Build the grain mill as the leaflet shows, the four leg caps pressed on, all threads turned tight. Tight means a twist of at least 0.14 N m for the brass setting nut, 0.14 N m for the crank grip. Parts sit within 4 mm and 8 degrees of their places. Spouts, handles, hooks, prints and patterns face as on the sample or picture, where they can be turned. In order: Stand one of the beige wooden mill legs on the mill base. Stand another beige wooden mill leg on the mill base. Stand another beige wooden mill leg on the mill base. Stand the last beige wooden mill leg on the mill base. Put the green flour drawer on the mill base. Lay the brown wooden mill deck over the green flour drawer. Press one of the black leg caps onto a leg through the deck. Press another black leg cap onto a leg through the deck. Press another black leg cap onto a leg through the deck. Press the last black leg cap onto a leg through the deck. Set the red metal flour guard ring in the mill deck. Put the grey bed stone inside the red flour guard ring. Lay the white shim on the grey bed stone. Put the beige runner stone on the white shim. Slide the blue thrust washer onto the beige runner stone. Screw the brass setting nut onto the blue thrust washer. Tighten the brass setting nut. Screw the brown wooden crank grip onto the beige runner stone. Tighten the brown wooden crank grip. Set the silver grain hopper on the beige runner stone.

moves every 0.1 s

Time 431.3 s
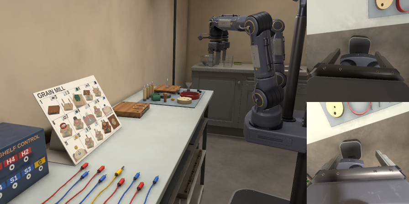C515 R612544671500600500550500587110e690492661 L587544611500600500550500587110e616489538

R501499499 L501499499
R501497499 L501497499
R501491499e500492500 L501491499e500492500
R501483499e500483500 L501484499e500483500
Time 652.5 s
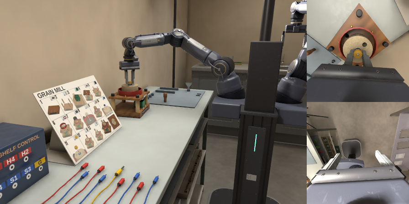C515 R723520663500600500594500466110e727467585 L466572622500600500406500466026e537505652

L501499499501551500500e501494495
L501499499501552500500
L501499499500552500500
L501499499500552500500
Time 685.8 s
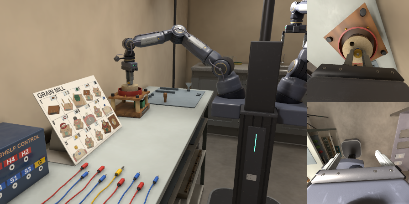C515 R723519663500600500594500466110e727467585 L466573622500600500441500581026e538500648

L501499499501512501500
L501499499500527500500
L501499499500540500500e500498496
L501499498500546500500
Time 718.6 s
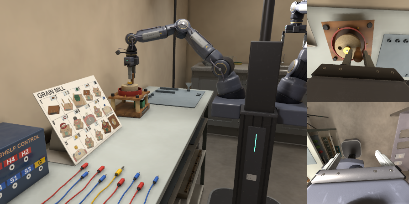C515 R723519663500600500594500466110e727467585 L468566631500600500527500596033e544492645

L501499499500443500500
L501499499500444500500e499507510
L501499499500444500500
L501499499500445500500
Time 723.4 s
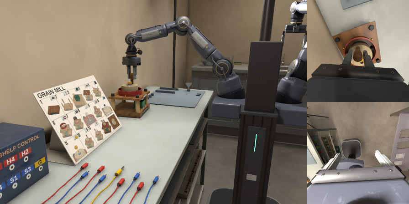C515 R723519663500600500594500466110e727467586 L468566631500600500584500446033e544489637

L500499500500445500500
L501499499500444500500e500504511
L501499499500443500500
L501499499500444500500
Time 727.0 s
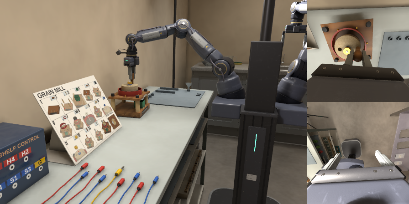C515 R723520663500600500594500466110e727467586 L468566631500600500543500590024e544492645

L501503499500556500500e499498495
L501503499500555500500
L501503499500554500500
L501503498500554499500
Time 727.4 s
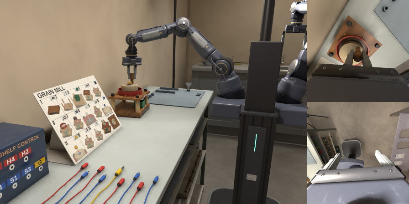C515 R723520663500600500594500466110e727467586 L468567631499600500598501520024e544491642

L500503498500555499500
L500503498500554500500
L500503499500551500500
L499503499500533500500
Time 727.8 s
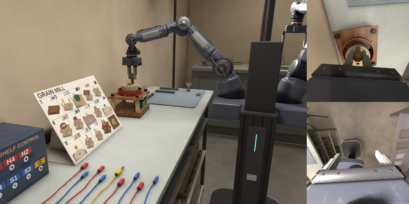C515 R723520663500600500594500466110e727467586 L469567631500600499586499449025e544489639

hold
hold
hold
L497502499501495501500
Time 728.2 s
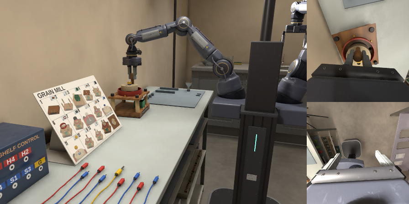C515 R723520663500600500594500466110e727467586 L469567631501600500584499445024e544489638

L497500499501490501500
L498499499500487501500
L499499499500487501500
L500498499500491501500
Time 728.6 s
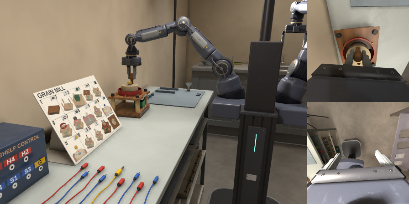C515 R723519663500600500594500466110e726467586 L468567631500600501592500460024e544489638

hold
L501498499499499500500
hold
hold
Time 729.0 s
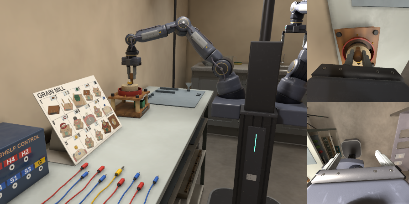C515 R723519663500600500594500466110e726467586 L468567631500600500592500462024e544489639

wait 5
L502498499500500500513
hold
hold
hold
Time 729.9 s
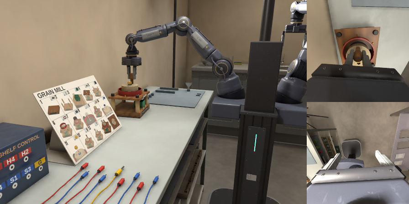C515 R723519663500600500594500466110e727467585 L468567631499600500592501462024e544489639

hold
hold
hold
hold
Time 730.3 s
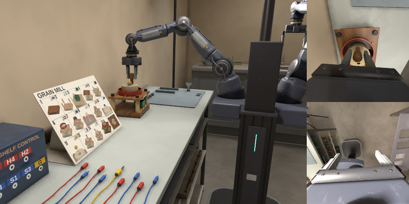C515 R723519663500600500594500466110e727467586 L468566631500600500592500462037e544489639

hold
hold
hold
L500499499
L500500499
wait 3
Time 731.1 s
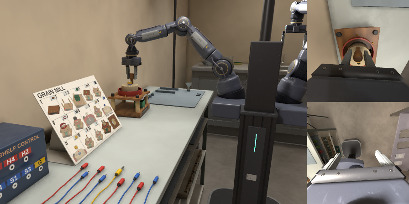C515 R723519663500600500594500466110e727467586 L468567631500600500592500462037e544489639

L501492499
L501484499
L501475499
L503471500500500500527
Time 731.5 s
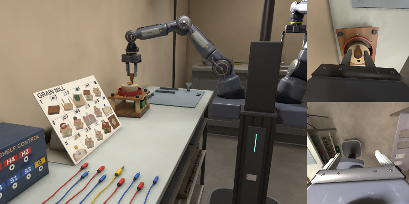C515 R723519663500600500594500466110e727467586 L468562631500600500592500462037e545488638

L508474507500499500500
L515482516
L524494527500499500500
L531505535
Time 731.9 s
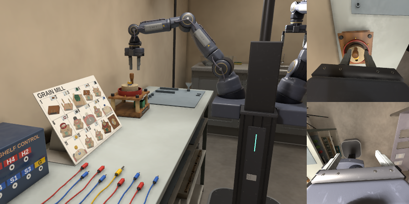C515 R723519663500600500594500466110e727467586 L474553638500600500593500463047e551482639

L534510538500498499500
L535511539
L535511540500498500500
L535511540500498500500
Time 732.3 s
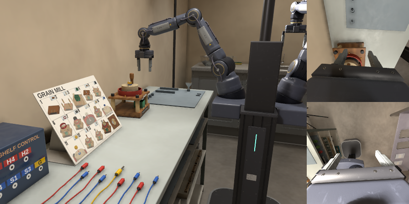C515 R723520663500600500594500466110e727467586 L488559656500600500594500465064e561476639

L535511540501498500500
L536512541501498500500
L535511540500498500500
L535511540
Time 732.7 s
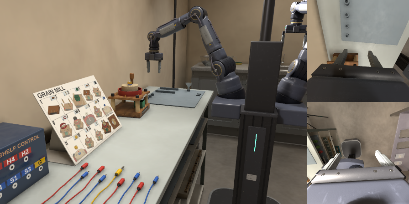C515 R723520663500600500594500466110e727467586 L501563671500600500595500468064e566473639

L535512540500498500500
L535511540
L535511540501498500500
L536511540501498499500
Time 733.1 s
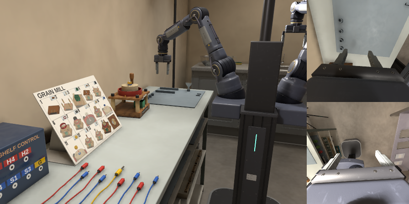C515 R723520663500600500594500466110e727467586 L518569691499600500596501471064e568474643

L535511539500498499500
L535512540500498500500
L535512541
L534511540501498500500e509509527
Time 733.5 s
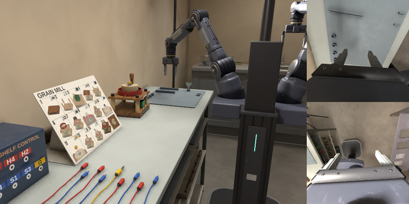C515 R723520664500600500594500466110e727467585 L531574707500600499596500473064e570477652

L534510539
L534510539500498500500
L535511539500498500500
L535512540
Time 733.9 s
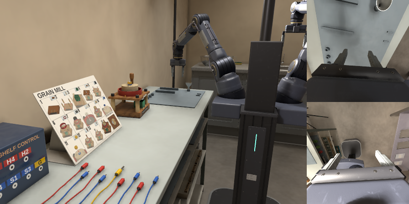C515 R723520663500600500594500466110e726467585 L546579725500600499597500476064e574482664

L535511540501498500500
L535511540
L535511540500498500500
L534512539500498500500
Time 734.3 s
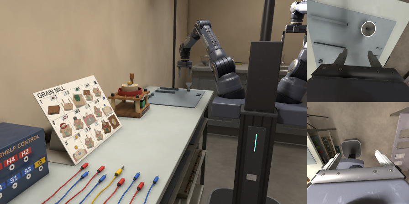C515 R723520663500600500594500466110e726467585 L563585745500600499598500479064e581491677

L529513533
L523515526501499500500
L514516515
L505514505
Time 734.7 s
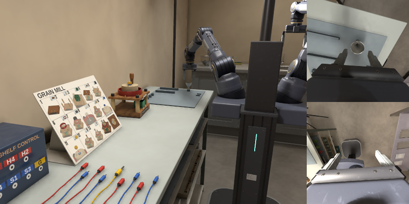C515 R723520664500600500594500466110e726467585 L573591757499600499598500481064e586501686

L501508500
L500502499
hold
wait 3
L499499499
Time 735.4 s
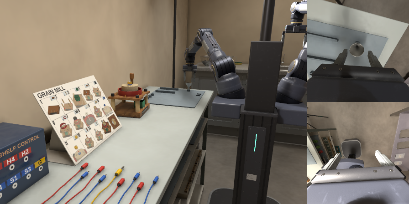C515 R723520663500600500594500466110e726467585 L573594757500600500598500481064e586502687

hold
hold
hold
L499503499
L499507500
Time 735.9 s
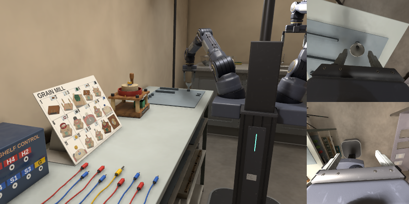C515 R723520663500600500594500466110e726467585 L572594757500600500598500481064e586503687

L499511500
L500512499
L500512498
L500510499
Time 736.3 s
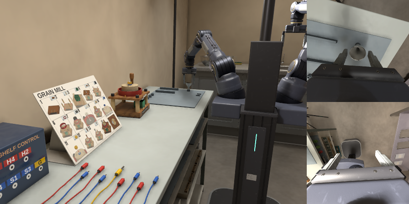C515 R723520663500600500594500466110e726467585 L572599757500600500598500481064e585505688

L500505499
hold
hold
L500499499500500500480
L500499499
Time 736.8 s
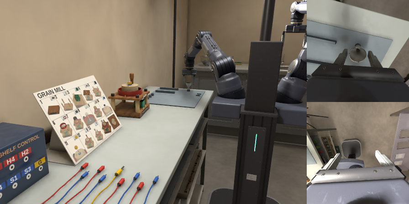C515 R723520663500600500594500466110e726467585 L572601757500600500598500481064e585506689

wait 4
L500499499500500500495
hold
hold
L500492499
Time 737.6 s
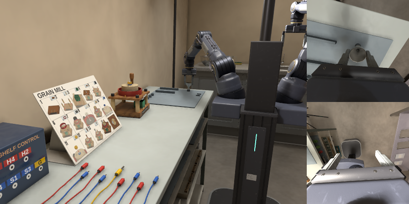C515 R723520663500600500594500466110e726467585 L572601757500600500598500481048e585506689

L500484498
L496476493
L491473486500499500500
L482475475
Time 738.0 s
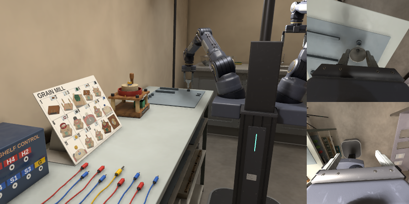C515 R723520663500600500594500466110e726467585 L570593755500600500598500481048e584500685

L475479465500499500500
L470481459500498500500
L468481458500498500500
L467481457500498500500
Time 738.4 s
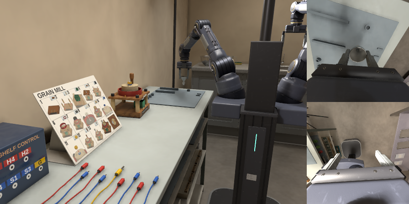C515 R723520663500600500594500466110e726467585 L558585739500600500599500483048e578488673

L468480457500498500500
L469480457500498500500
L469480457499498500500
L469481458499498500500
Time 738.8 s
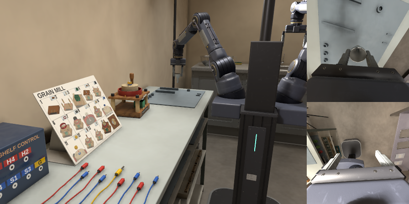C515 R723520663500600500594500466110e726467585 L544577721500600500599500486048e573479659

L469481458500498500500
L468481457500498500500
L469481457
L469481457499498500500
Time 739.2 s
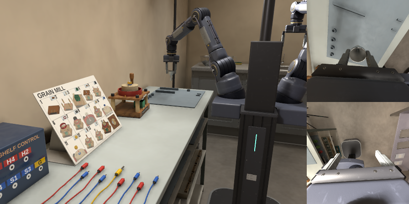C515 R723520663500600500594500466110e726467585 L531569703500600500599500489048e571473646

L469481458
L469481459500498500500
L468481458500498500500
L468481457500498500500
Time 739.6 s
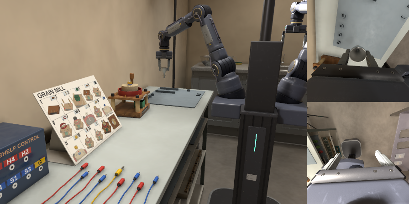C515 R723520663500600500594500466110e727467586 L517561685500600500600500492048e571470638

L469481457500498500500
L469481457500498500500
L469481458500498500500
L469481458500498500500
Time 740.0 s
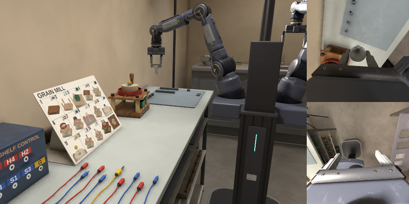C515 R723520663500600500594500466110e727467586 L505554669501600500600499494048e570470634

L469481458500498500500
L469481459499498501500
L469480458499498501500
L470480458500498500500
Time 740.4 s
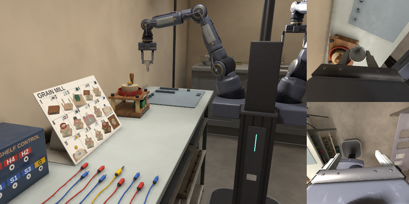C515 R723520663500600500594500466110e727467585 L490545649500600500600500497048e566472636

L470479459500498500500
L471476460500498500500
L471476460
L472489461500498501500
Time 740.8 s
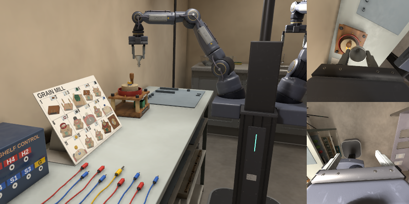C515 R723520663500600500594500466110e727467585 L477535632501600500600499500048e555480638

L471504460
L473520464500498500500
L478531470
L485538479500499501500
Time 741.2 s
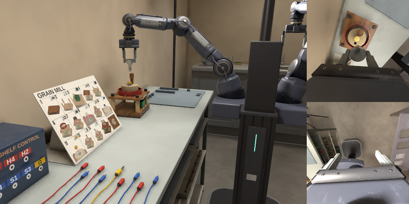C515 R723519663500600500594500466110e727467585 L466542617501600500600499502048e541490634

L493538489
L499531495
L500520499
L501508500
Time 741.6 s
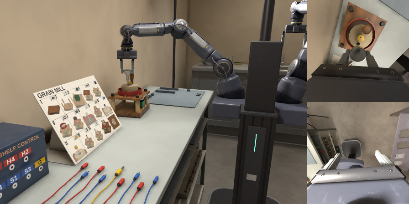C515 R723519663500600500594500466110e727467585 L463556614500600500600500503048e539493635

hold
hold
hold
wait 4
L502499499
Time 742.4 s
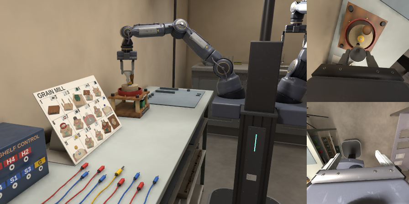C515 R723519663500600500594500466110e727467585 L463556614500600500600500503048e539493635

hold
hold
hold
L501503500
L501507500
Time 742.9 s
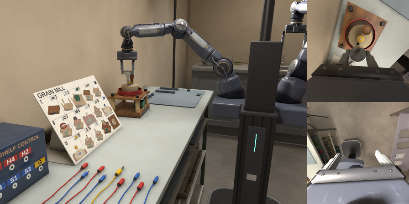C515 R723519663500600500594500466110e727467586 L464557614500600500600500503048e539493635

L501509499
L501509499
L501507499
L501505499
